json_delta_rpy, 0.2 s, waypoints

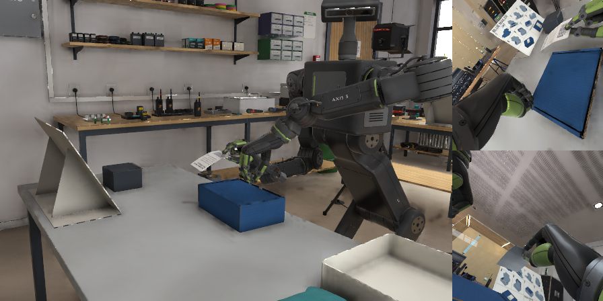R 459 -60 946, 100 8 -4, 3 0 100, 0, tips 15 43 123, 16 55 125, 7 45 64, -10 42 57, -22 41 52. L 484 156 924, 6 -7 -100, -81 58 -9, 0, tips 15 -42 123, 21 -53 125, 4 -50 125, -12 -51 121, -28 -53 109. Base. Camera 1013 1016 1202, -45 -87 -20, -89 46 1

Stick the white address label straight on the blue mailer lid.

{"right": {"position": {"x": -17.5, "y": 40.2, "z": -1.4}, "rotation": {"roll": 0.6, "pitch": -1.9, "yaw": -0.5}, "thumb": {"thumb_x": 0.9, "thumb_y": 4.5, "thumb_z": -1.0}, "index": {"index_x": 0.5, "index_y": -4.3, "index_z": -1.4}, "ring": {"ring_x": -0.9, "ring_y": -0.2, "ring_z": 0.2}, "little": {"little_x": 0.3, "little_y": 0.0, "little_z": 0.0}}, "left": {"position": {"x": 0.0, "y": 0.0, "z": 0.1}, "thumb": {"thumb_x": 0.2, "thumb_y": -2.5, "thumb_z": -0.2}, "index": {"index_x": -0.3, "index_y": 1.7, "index_z": -0.1}, "middle": {"middle_x": 0.0, "middle_y": 0.3, "middle_z": -0.2}, "ring": {"ring_x": 0.0, "ring_y": -0.2, "ring_z": -0.3}, "little": {"little_x": 0.1, "little_y": 0.0, "little_z": 0.0}}}
